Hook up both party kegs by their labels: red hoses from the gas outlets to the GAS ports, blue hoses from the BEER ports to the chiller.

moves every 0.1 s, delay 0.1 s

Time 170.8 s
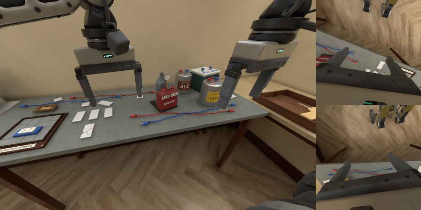C534 R550536308500600500408500460110e609493268 L472539315500600500408500460110e419502270

hold
R500497500 L500497500
R500490500e500491500 L500491500e500491500
R500482500e500482500 L500482500e500482500
R500477500e500477500 L500476500e500477500
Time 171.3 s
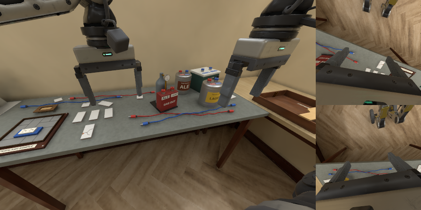C534 R550535308500600500408500460110e609493268 L472539315500600500408500460110e419501269

R500475500e499477500 L500474500e501477500
R500476500e499478500 L500476500e501478500
R500481500e500480500 L500481500e500480500
R500488500e502483501 L500488500e498483500
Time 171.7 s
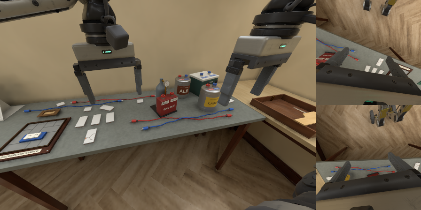C534 R550534308500600500408500460110e609492268 L472538315500600500408500460110e419501269

R500495500
hold
hold
hold
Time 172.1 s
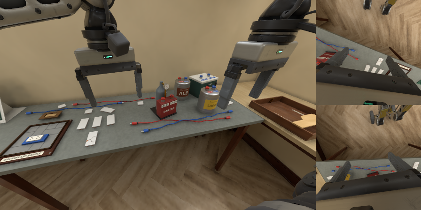C534 R550536308500600500408500460110e609493268 L472540315500600500408500460110e418502270

hold
B500500499
B500500494
B500500487
B500500479
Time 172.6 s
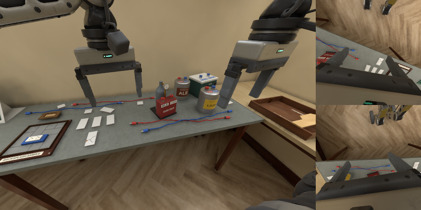C534 R550536308500600500408500460110e609493268 L472540315500600500408500460110e419502269

B500500471
L501500500 B500500464
R501500500 B500500457
B500500450
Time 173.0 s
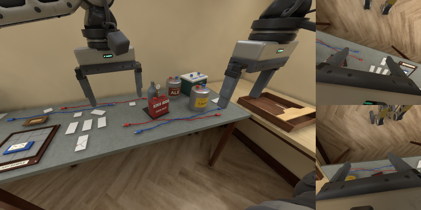C534 R550536308500600500408500460110e610493266 L472540315500600500408500460110e420502271

R501500499 B500500444
B500500439
B500500434
B500500429
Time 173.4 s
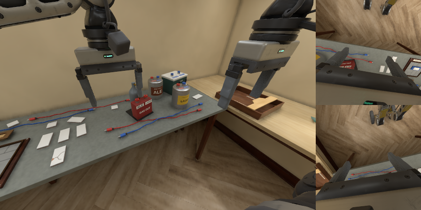C534 R551536308500600500408500460110e609493268 L472540315500600500408500460110e419502270

L501500500 B500500425
B500500422
B500500419
B500500418
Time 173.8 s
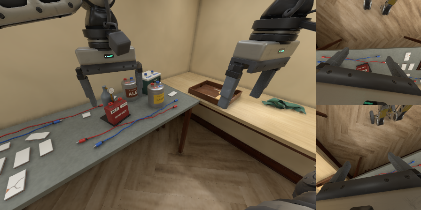C534 R551536308500600500408500460110e611493264 L472540315500600500408500460110e421502272

B500500417
B500500417
B500500417
B500500418
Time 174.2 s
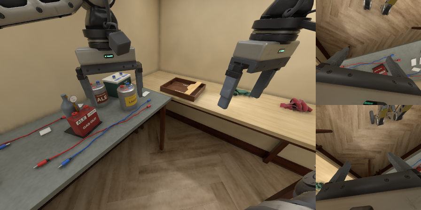C534 R551536308500600500408500460110e609493268 L472540315500600500408500460110e419502270

B500500420
B500500423
B500500427
B500500431
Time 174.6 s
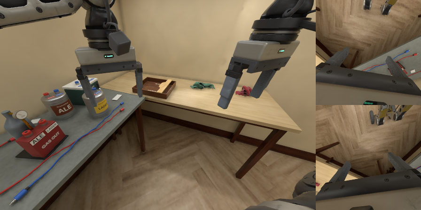C534 R551536308500600500408500460110e609493268 L472540315500600500408500460110e419502270

B500500436
B500500441
B500500447
L499500500 B500500453
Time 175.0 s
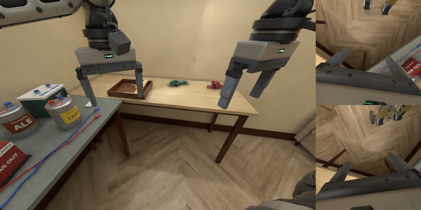C534 R551536308500600500408500460110e609493268 L472540315500600500408500460110e419502270

B500500460
B500500467
B500500474
R499500501 B500500481
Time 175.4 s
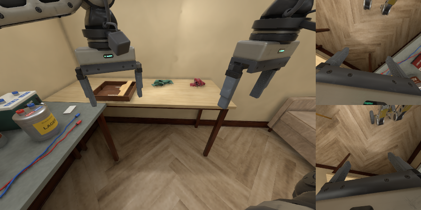C534 R551536308500600500408500460110e609493268 L472540315500600500408500460110e419502270

B500500489
L499500500 B501500498
B505500508
L499500500 B512500518
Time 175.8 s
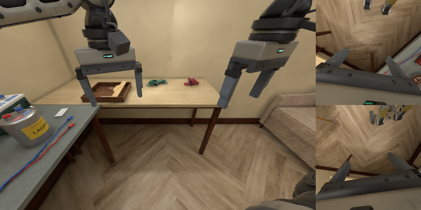C534 R550536308500600500408500460110e609493268 L472540315500600500408500460110e419502270

B519500528
R498501502 B526501537
L499500501 B532502546
L498500500 B538502554
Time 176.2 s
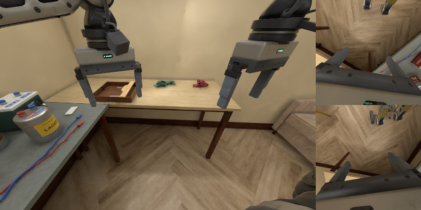C534 R550536308500600500408500460110e609493268 L472539315500600500408500460110e418502270

B543502561
R499500501 B547503567
B550503572
B553504577
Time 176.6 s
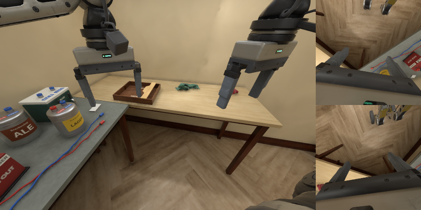C534 R550536308500600500408500460110e609493268 L471539315500600500408500460110e418502269

B555504579
B556504580
B555504580
B554504579
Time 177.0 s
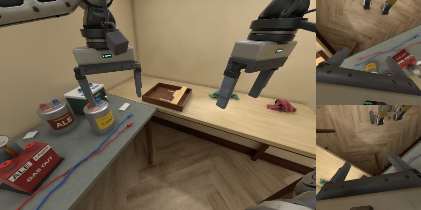C534 R550536308500600500408500460110e609493268 L471539315500600500408500460110e418502269

B553504576
B550504572
B546503567
B542502561
